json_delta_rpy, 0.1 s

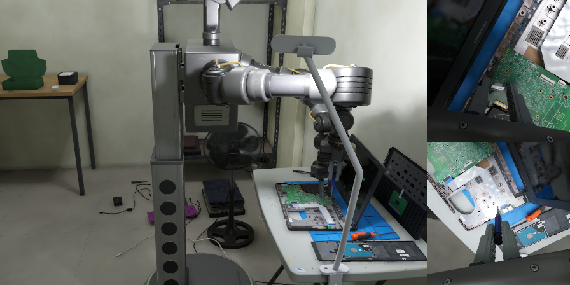R 462 -228 194, 0 0 -100, 95 -30 0, 11. L 506 -48 28, 5 -20 -98, -97 -26 0, 27. Base. Camera -1 -1473 803, 4 93 -36, 100 -4 1

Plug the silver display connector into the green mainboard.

{"right": {"grip": 0.00}, "left": {"grip": 0.22}}
